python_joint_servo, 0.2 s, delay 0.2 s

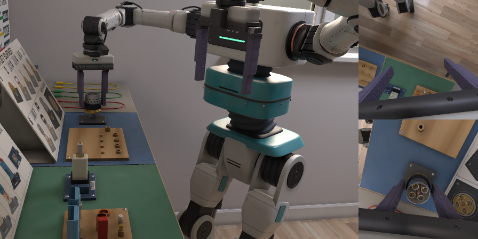R joints 92 73 -96 110 -91 86 -36, 411 -368 918, 1 0 -100, 96 -29 1, 66. L joints 118 45 -93 97 112 -104 55, 439 221 1125, 0 0 -100, 0 100 0, 128. Torso joints 371. Base. Camera 1123 788 1323, -67 -68 -32, -73 68 8
right.servo_j([1.606, 1.278, -1.673, 1.925, -1.590, 1.500, -0.624])
right.gripper.move(0.066)
left.servo_j([2.054, 0.784, -1.615, 1.699, 1.955, -1.817, 0.957])
left.gripper.move(0.128)
torso.move(0.371)
base.move(0.000, 0.000, 0.000)

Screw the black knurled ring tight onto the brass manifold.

right.servo_j([1.585, 1.275, -1.654, 1.919, -1.592, 1.504, -1.509])
left.servo_j([2.051, 0.786, -1.616, 1.703, 1.953, -1.813, 0.958])
torso.move(0.373)
